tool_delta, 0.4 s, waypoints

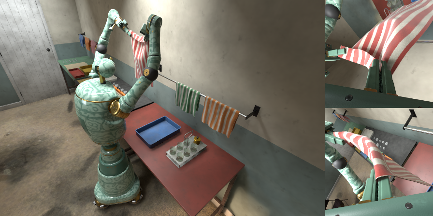R -111 226 1215, -33 57 75, 87 49 1, 2. L -249 226 1389, 66 58 -48, 19 49 85, 2. Base. Camera 1084, 1 55 84, 100 -2 0

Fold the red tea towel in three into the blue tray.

R500500500500500500498 L500500500500500500498 B500500500
